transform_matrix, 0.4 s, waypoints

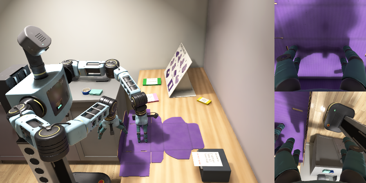R 372 -66 941, -12 26 -96, -95 -30 3, 112, tips 19 -72 128, 19 66 131, -19 66 131, -19 -66 131. L 524 16 865, 1 0 -100, 2 -100 0, 112, tips 19 66 131, 19 -66 131, -19 -64 132, -19 65 131. Base. Camera 643 -847 1643, -13 85 -51, 99 9 -9
right matrix: 0.279 -0.953 -0.117 0.372 -0.917 -0.301 0.262 -0.066 -0.285 0.034 -0.958 0.941; gripper: 0.112; thumb: 0.019 -0.072 0.128; index: 0.019 0.066 0.131; middle: -0.019 0.066 0.131; ring: -0.019 -0.066 0.131
left matrix: 1.000 0.021 0.013 0.524 0.021 -1.000 0.004 0.016 0.013 -0.004 -1.000 0.865; gripper: 0.112; thumb: 0.019 0.066 0.131; index: 0.019 -0.066 0.131; middle: -0.019 -0.064 0.132; ring: -0.019 0.065 0.131
base: 0.000 0.000 0.000

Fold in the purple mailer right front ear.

right matrix: 0.785 -0.608 -0.121 0.364 -0.601 -0.794 0.094 -0.143 -0.153 -0.001 -0.988 0.949; thumb: 0.019 -0.067 0.131; index: 0.019 0.066 0.132; middle: -0.019 0.066 0.132
left matrix: 1.000 0.020 0.019 0.524 0.020 -1.000 -0.003 0.019 0.019 0.003 -1.000 0.851; thumb: 0.020 0.067 0.130; middle: -0.019 -0.067 0.132
